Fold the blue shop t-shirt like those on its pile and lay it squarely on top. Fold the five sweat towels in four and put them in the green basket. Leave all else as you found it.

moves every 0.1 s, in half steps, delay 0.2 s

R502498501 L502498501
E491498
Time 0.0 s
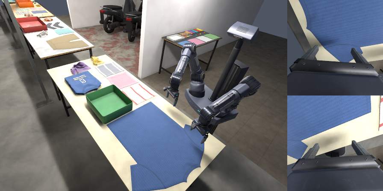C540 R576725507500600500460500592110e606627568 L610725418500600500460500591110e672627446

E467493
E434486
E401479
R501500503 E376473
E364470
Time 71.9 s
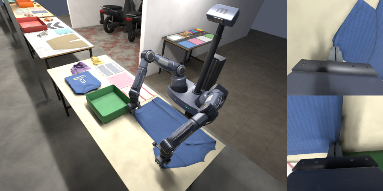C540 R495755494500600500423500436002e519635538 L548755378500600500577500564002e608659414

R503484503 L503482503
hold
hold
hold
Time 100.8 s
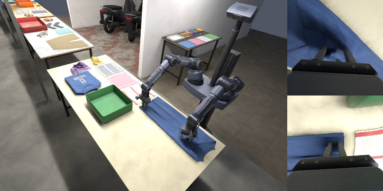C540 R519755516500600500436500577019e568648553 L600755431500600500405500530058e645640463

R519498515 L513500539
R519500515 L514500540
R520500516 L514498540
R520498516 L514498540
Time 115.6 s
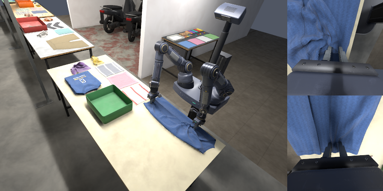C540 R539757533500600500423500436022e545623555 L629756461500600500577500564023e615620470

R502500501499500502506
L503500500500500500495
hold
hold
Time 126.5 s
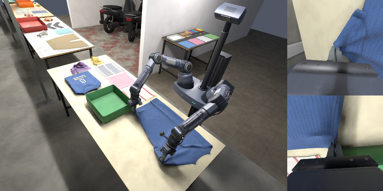C540 R496749496500600500423500436005e536644547 L547744381469591474571541558004e627654431

R494500495 L509504492
R495502496 L509502492
R495502496 L508504494
R494502495 L508504494
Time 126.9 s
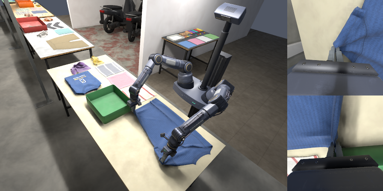C540 R495749495500600500423500436005e535646546 L549745379469591474571541558004e628655430

R495500496 L508504494
R497498497
hold
hold
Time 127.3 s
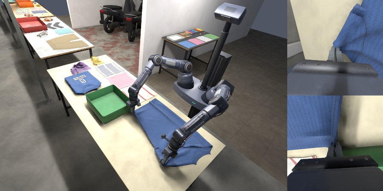C540 R493750494500600500423500436005e535648545 L550746378469591474571541558004e628656430

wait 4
R503498503 L503498503
R505498504 L505498504 B502500500
R508498506 L508498506 B504500500
R509500508 L509498508 B506500500
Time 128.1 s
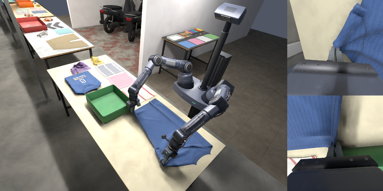C540 R493750494500600500423500436005e535648545 L550746378469591474571541558004e629656429

R511500509 L514498509 B507500500
R514498511 L515496510 B508500500
R517498514 L517498514 B509500500
R519498515 L519498515 B511500499
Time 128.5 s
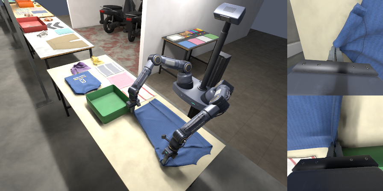C540 R493750493500600500423500436005e533646545 L550746378469591474571541558004e628654428

R520498516 L522498518 B512500499
R522498518 L522500518 B513500500
R525498520 L526498519 B514500500
R523498519 L526498519 B515500500
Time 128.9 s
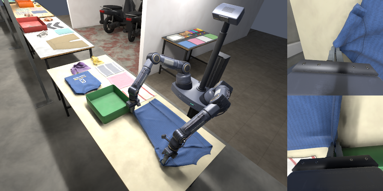C540 R493750494500600500423500436005e531643544 L550746378468591474571541558004e626650425

R526498521 L526498521 B516501499
R526498521 L526498521 B517501499
R528498520 L526498521 B517500499
R529498521 L528498523 B517500500
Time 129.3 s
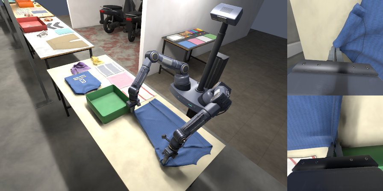C540 R493750494500600500423500436005e527639543 L550746378468591474571541558004e624644422

R528500523 L528498523 B516500500
R528498523 L529498521500498500500 B516500500
R528498523 L529498521 B517500500
R525498520 L526498521 B517500499
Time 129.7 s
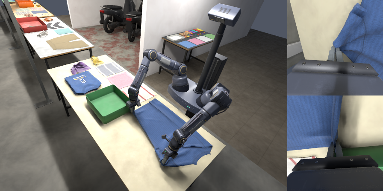C540 R493750494500600500423500436005e523635540 L550746378468591474571541558004e620639419

R525500517 L525500520 B516500499
R525498520 L526498521 B515500500
R525498520 L525498520 B514500500
R522498518 L523498516 B513500500
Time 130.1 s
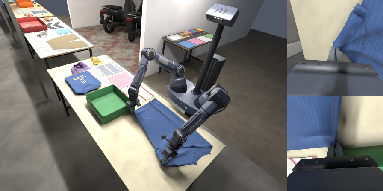C540 R493750494500600500423500436005e519631538 L550746378469591474570541558004e616634416

R520498516 L520498516 B512500499
R517498514 L517500514 B511500500
R516498513 L516498513 B509500500
R515498510 L517498511 B508500500
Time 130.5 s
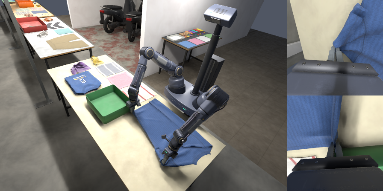C540 R493750494500600500423500437005e516628536 L550746378469591474570540558004e612630415

R511498509 L512498510 B507500499
R509498508 L509498508 B505500500
R506500505 L505498504 B503501500
L505498504 B502500500
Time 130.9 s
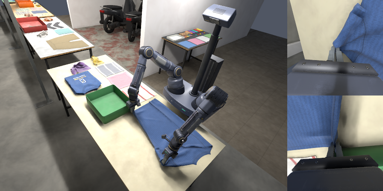C540 R493750494500600500423500437005e514627534 L550746378469591474570541558004e609628414

hold
hold
hold
hold
